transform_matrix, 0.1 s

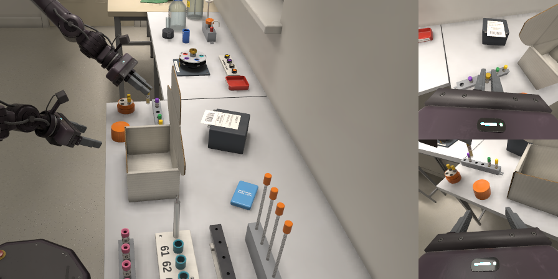R 314 94 62, 68 40 -62, 50 -86 0, 78. L 488 254 115, 74 -34 -57, -42 -91 0, 11. Base. Camera 427 -865 776, 19 77 -60, 98 -19 7
right matrix: 0.535 0.503 0.679 0.314 0.308 -0.865 0.397 0.094 0.787 -0.004 -0.617 0.062; gripper: 0.078
left matrix: 0.521 -0.420 0.743 0.488 -0.242 -0.908 -0.343 0.254 0.819 -0.002 -0.574 0.115; gripper: 0.011
base: 0.000 0.000 0.000

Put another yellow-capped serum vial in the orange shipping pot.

right matrix: 0.534 0.503 0.680 0.314 0.307 -0.864 0.398 0.094 0.788 -0.003 -0.616 0.062
left matrix: 0.477 -0.557 0.680 0.455 -0.320 -0.831 -0.456 0.277 0.819 0.000 -0.574 0.113; gripper: 0.000
